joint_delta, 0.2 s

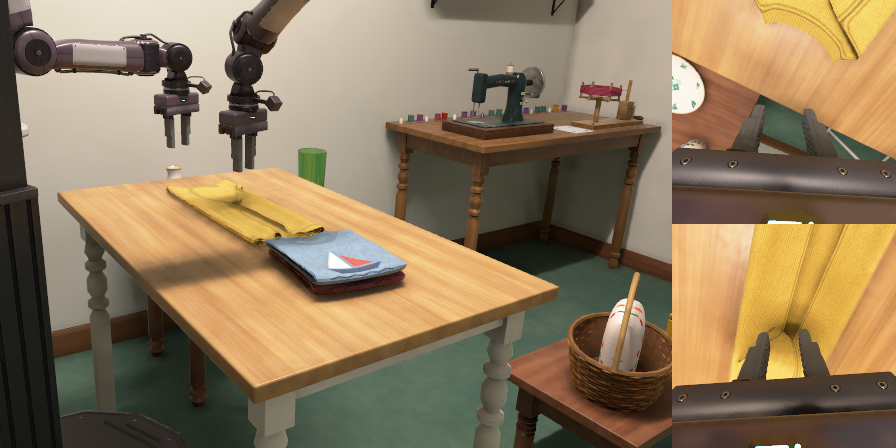R joints 68 32 -106 92 -62 -20 58, 407 -128 884, 0 -1 -100, -100 0 0, 30. L joints 10 -1 -5 81 -21 -90 -64, 498 156 882, 0 0 -100, -100 0 0, 40. Torso joints 900. Base. Camera -660 -993 1211, 82 48 -32, 52 -85 5

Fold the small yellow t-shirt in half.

R500501500501501500499500 L500500498500500500501500 B500500523
